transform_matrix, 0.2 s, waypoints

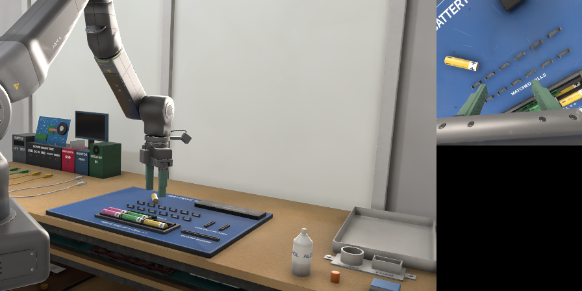R 557 226 75, -1 0 -100, -10 -100 1, 76. Base. Camera -28 -804 368, 61 78 -14, 79 -61 5
matrix: 0.995 -0.098 -0.006 0.557 -0.098 -0.995 -0.005 0.226 -0.005 0.005 -1.000 0.075; gripper: 0.076
base: 0.000 0.000 0.000

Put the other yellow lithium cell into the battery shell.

matrix: 0.915 -0.404 -0.002 0.604 -0.404 -0.915 0.003 0.311 -0.003 -0.002 -1.000 0.053
base: 0.000 0.000 0.001
